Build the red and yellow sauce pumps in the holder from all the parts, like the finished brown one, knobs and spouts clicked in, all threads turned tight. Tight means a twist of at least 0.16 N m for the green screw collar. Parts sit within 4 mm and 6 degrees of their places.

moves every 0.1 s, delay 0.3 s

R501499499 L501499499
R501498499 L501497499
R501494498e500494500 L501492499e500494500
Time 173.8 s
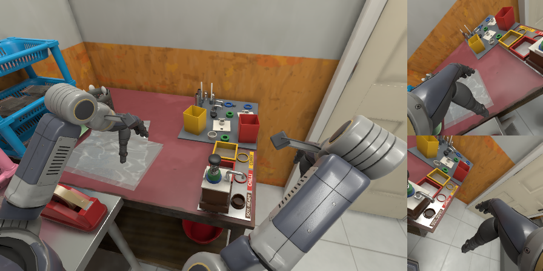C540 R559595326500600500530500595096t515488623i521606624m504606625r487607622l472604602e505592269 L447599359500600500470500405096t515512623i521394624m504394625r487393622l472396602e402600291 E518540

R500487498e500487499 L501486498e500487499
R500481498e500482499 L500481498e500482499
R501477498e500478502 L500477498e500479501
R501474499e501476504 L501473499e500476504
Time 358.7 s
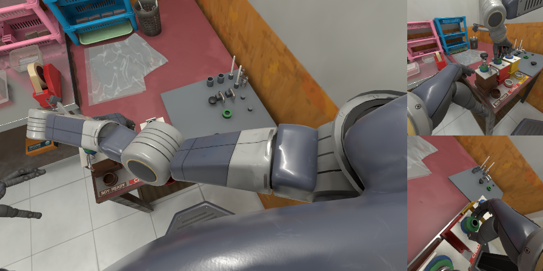C564 R429649326501600501580499560035t513520625i524572626m506570626r490542556l478542551e478582282 L384640274555579526508526404096t515512623i521394624m504394625r487393622l472396602e426622211 E478564

R503499499500474500500t501495500m500506500r500500503l501498503e521532483
R502500499500466500500t501498500r500499503l501497504
R501500499500458500500t501500500m501502500r500498507l501498506
R501500499500453500500
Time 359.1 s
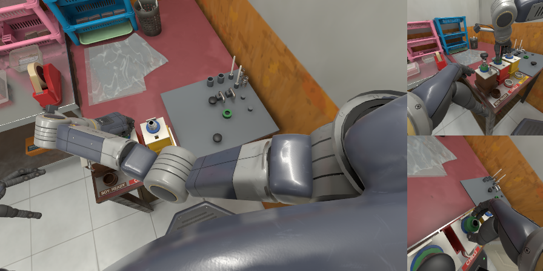C564 R429649326501600500559499581045t514516625i524577626m506576626r490542557l478542551e485596276 L384640273555579526508526404096t515512623i521394624m504394625r487393622l472396602e426622211 E478564

R500500499499449500500i500498499r500500504
R501500499499447500500r500500502l500500502
R500501499499446501500i500498499r500500502
R499502498499447501500i500498500
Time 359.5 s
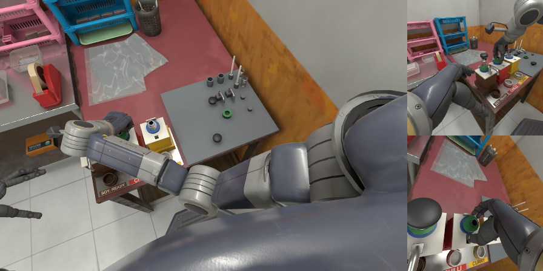C564 R429650326501600500497500600048t515515624i524580626m506579626r490540564l479539558e500612271 L384640274555579526508526404096t515512623i521394624m504394625r487393622l472396602e426622211 E478564

R497502497499448501500e518507519
R494502494498447500500i501495500m502505501e513501530
R493503490497446500500i502493500m504509502e503495531
R493504486497445500500i502492500m504512503
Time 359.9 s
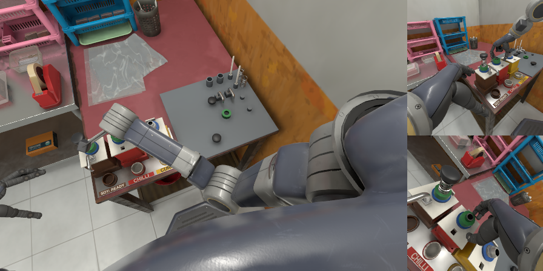C564 R429649327502600502427500568047t515515624i523582625m504573624r490540566l478539559e513620273 L384640273555579526508526404096t515512623i521394624m504394625r487393622l472396602e424622210 E478564

R499503494499446499500m501503500
R501500498498446500500i500501500
R503498502498446500500m499497499
R503498502498450500500i500503500
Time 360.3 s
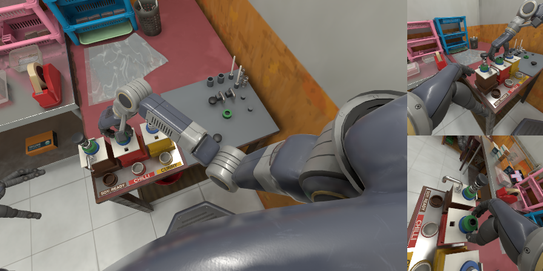C564 R429650325502600502400502494048t515515625i524576625m507581626r490540566l478539559e517618285 L384640273555579526508526404096t515512623i521394624m504394625r487393622l472396602e426622210 E478564

R502498501498460500500
R501498500499467500500
R501498499500471500500
R502498499500482501500
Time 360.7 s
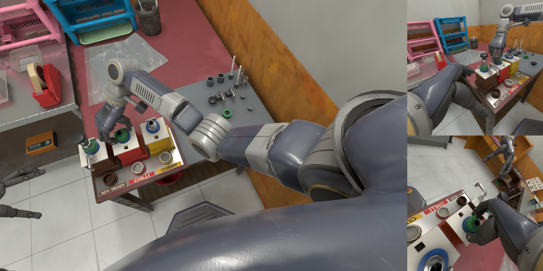C564 R428650325501600501433501426047t515515624i524578625m506579625r490540566l478539559e505605300 L384640273555579526508526404096t515512623i521394624m504394625r487393622l472396602e426622210 E478564

hold
hold
hold
hold
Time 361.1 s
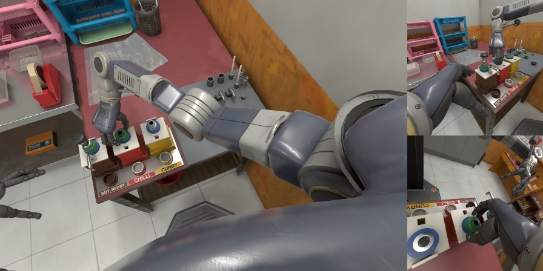C564 R429650326501600501462501407047t515515624i524578625m506578625r490540566l478539559e496590307 L384640273555579526508526404096t515512623i521394624m504394625r487393622l472396602e426622210 E478564

hold
hold
R502499498
hold
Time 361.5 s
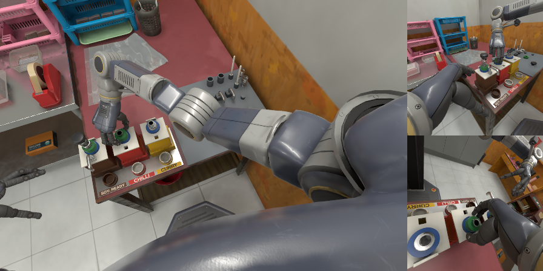C564 R429650326501600501462501408047t515515624i524578625m506578625r490540566l478539559e496590307 L384640273555579526508526404096t515512623i521394624m504394625r487393622l472396602e426622210 E478564

R502499499
hold
hold
R501499499500498500500t500505500i500495500m500496500
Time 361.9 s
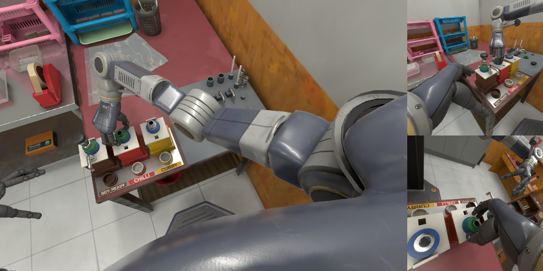C564 R429650325501600501462501408047t515515624i524578625m506578625r490540566l478539559e496591307 L384640273555579526508526404096t515512623i521394624m504394625r487393622l472396602e426622210 E478564

R502500499500497500500
R502501499500497500500t500505500m500496500
R502500499500497500500t500505500i500495500m500496500
Rt500504500m500496500
Rt500500499i499500500m500501500
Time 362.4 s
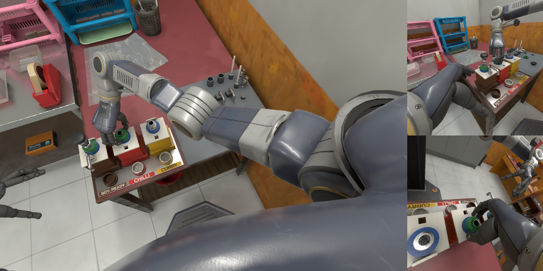C564 R429650325501600500464501407041t515519625i524575625m506576625r490540566l478539559e495589307 L384640273555579526508526404096t515512623i521394624m504394625r487393622l472396602e426622210 E478564

Rt501511498i499496499m500496499r500500499
Rt502523494i499490498m500490497r500500497l501500497
Rt503531490i499485496m500485495
R501499499500502500500r500500497
R501499499500511500500t503530490i498484496m499484495r500500497l501501498
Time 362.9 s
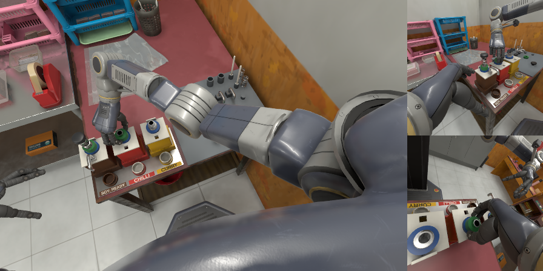C564 R429650325501600500466501406036t515522624i524572625m506574625r490540565l478539559e494587308 L384640273555579526508526404096t515512623i521394624m504394625r487393622l472396602e426622210 E478564

R501499499501521500500l501501498
R502499499501527500500r500500497l500500498
R502500499500533500500t506530490r500501497l500500498
R501500500500539501500
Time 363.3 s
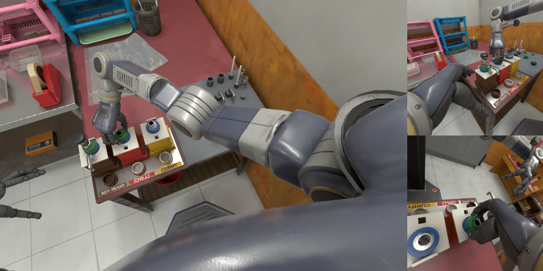C564 R429650325501600500460501409033t514524624i525571625m507573625r490540562l479539556e497591307 L384640273555579526508526404096t515512623i521394624m504394625r487393622l472396602e426622210 E478564

R500501500501542501500t510530490r500501497l500501498
R500501500501544500500
R500501500500544500500t514530490r500501498l500501498
R500501501501543500500
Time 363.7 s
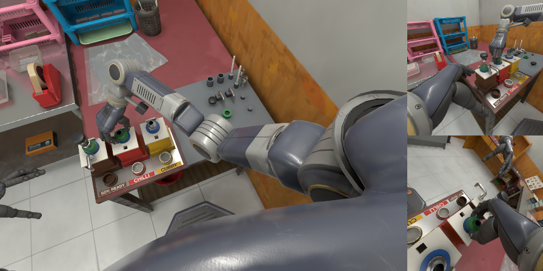C564 R429650325501600500421501439032t510524624i525570625m506573625r490541559l479540553e508608299 L384640273555579526508526404096t515512623i521394624m504394625r487393622l472396602e425622210 E478564

R500500502501530500500t517531490i497491498m499482494r500501499l500501499
hold
Rm499480493r499501499
hold
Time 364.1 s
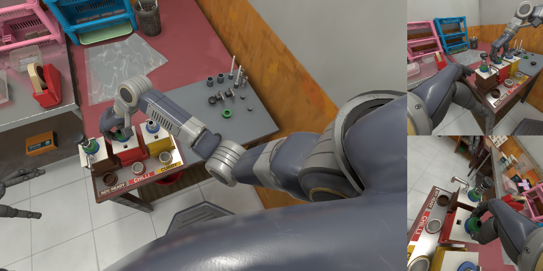C564 R429650325501600500400501498031t505524623i526566624m506574625r490542556l478541551e516618288 L384640274555579526508526404096t515512623i521394624m504394625r487393622l472396602e425622211 E478564

Rt501524491i498491497m499476491
Rt493517493i499492498m500483495
R504501500500501499500t495506498i500494498
R505499500500503499500t493494503i501502501m501498500r500499502l501499502
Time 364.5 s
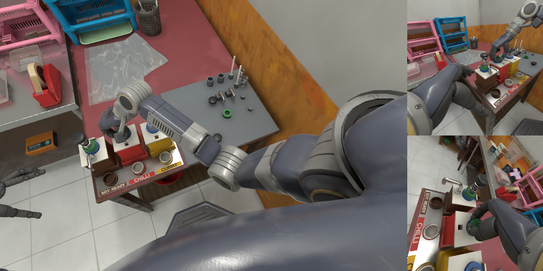C564 R428650325500600500400500509011t526539620i523560623m505571624r490543556l478542551e518619286 L384640274555579526508526404096t515512623i521394624m504394625r487393622l472396602e426622211 E478564

R505498501500497499500t490477506i501514502m501509502r501498506l501498505
R504500500500475499500t490468507i501519503m501515503r501498509l501497506
R504502501500456499500t489466506i501517501m501516502l501498506
R505505503500448499500t489464505i500510501m500509501e476474531
